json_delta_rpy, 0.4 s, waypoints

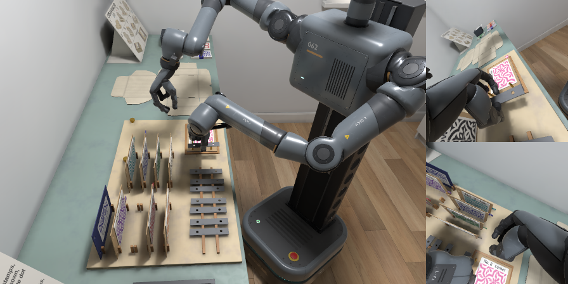R 483 -335 201, -19 42 -89, 73 -55 -41, 14, tips 17 31 124, 25 62 124, 6 62 124, -13 40 66. L 423 -229 70, -3 2 -100, 37 93 1, 8, tips 17 -29 108, 25 -61 109, 6 -45 64, -14 -42 56. Base. Camera 924 459 814, -48 -59 -65, -80 60 3

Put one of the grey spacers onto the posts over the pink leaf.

{"right": {"position": {"x": 46.2, "y": 32.2, "z": -1.2}, "rotation": {"roll": -8.2, "pitch": -15.0, "yaw": 2.7}, "thumb": {"thumb_x": 0.1, "thumb_y": -0.1, "thumb_z": 0.0}, "index": {"index_x": -0.2, "index_y": 0.0, "index_z": 0.0}, "ring": {"ring_x": -0.1, "ring_y": 0.1, "ring_z": -0.1}}, "left": {"position": {"x": -18.6, "y": -30.5, "z": -5.6}, "rotation": {"roll": -0.3, "pitch": -0.2, "yaw": 0.1}, "grip": 0.00, "thumb": {"thumb_x": 0.5, "thumb_y": -3.6, "thumb_z": -1.6}, "index": {"index_x": -0.4, "index_y": 4.0, "index_z": -1.7}, "middle": {"middle_x": 0.0, "middle_y": -0.1, "middle_z": 0.0}, "ring": {"ring_x": 0.2, "ring_y": 0.3, "ring_z": 0.7}}}
